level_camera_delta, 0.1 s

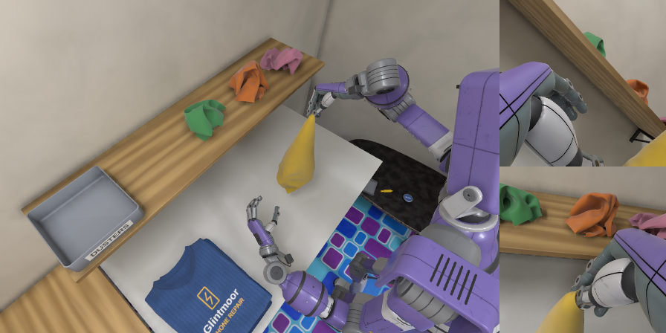R 196 587 582, -32 93 -20, -51 0 86, 0, tips 15 48 124, 22 56 127, 4 51 127, -13 47 122. L 64 841 401, 35 0 94, 87 37 -33, 55, tips 15 -12 125, 21 -82 125, 4 -82 125, -13 -82 122. Base. Camera 1826, 0 83 56, 100 0 0

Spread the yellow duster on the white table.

R500500500t507543473i497469484m502484490r500501500 L500500500500500500499t500501500i500499500m501500500r499500500 B500500500
